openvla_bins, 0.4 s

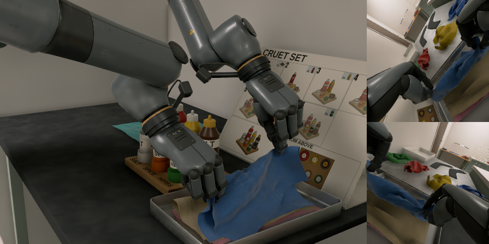R 44 126 718, 24 87 43, 59 22 -78, 0, tips 16 41 122, 24 53 123, 6 45 63, -14 43 56. L 184 42 800, 25 88 41, -49 -26 83, 0, tips 16 -39 123, 24 -53 124, 6 -45 63, -14 -43 56. Base. Camera 390, 1 -96 -28

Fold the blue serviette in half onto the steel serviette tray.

130 127 126 123 126 134 0 128 128 128 128 128 128 128 128 128 128 128 128 137 131 112 118 123 134 0 128 128 128 128 128 128 128 128 128 128 128 128 128 128 128
